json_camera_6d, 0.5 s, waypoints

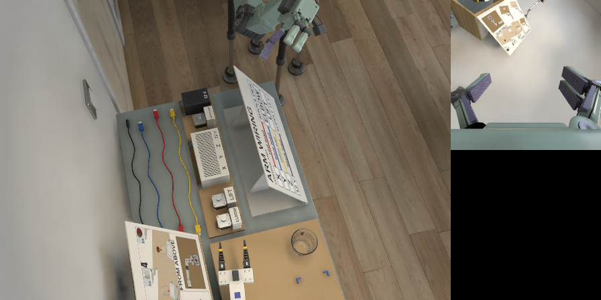R 120 -230 1113, -47 85 -24, 42 -2 -91, 120. Base. Camera 1504, -2 -42 -91
{"arm": {"position": [0.120, -0.230, 1.113], "rotation": [0.776, 0.527, 0.345, 0.420, -0.025, -0.907], "gripper": 0.120}, "base": [0.000, 0.000, 0.000]}

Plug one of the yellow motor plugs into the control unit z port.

{"arm": {"position": [0.033, -0.211, 1.127], "rotation": [0.451, 0.505, 0.736, 0.777, 0.184, -0.602], "gripper": 0.120}, "base": [0.000, 0.000, 0.000]}
